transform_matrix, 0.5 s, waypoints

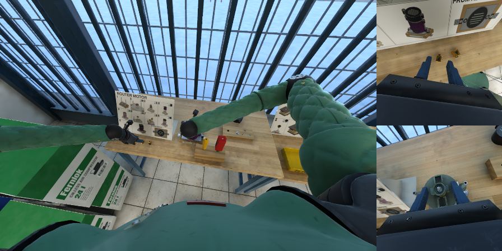R 631 -107 158, 67 -21 -71, -30 -95 1, 56. L 626 262 65, 31 -31 -90, -70 -72 1, 38. Base. Head -8 52. Camera 138 -8 800, 60 -9 -79, -14 -99 0
right matrix: 0.680 -0.298 0.670 0.631 -0.208 -0.955 -0.213 -0.107 0.703 0.006 -0.711 0.158; gripper: 0.056
left matrix: 0.646 -0.696 0.313 0.626 -0.622 -0.718 -0.312 0.262 0.442 0.007 -0.897 0.065; gripper: 0.038
base: 0.000 0.000 0.000
head: -0.141 0.908

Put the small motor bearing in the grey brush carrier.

right matrix: 0.698 -0.240 0.675 0.618 -0.173 -0.971 -0.167 -0.124 0.695 0.000 -0.719 0.203
left matrix: 0.646 -0.696 0.313 0.626 -0.622 -0.718 -0.312 0.262 0.442 0.007 -0.897 0.064
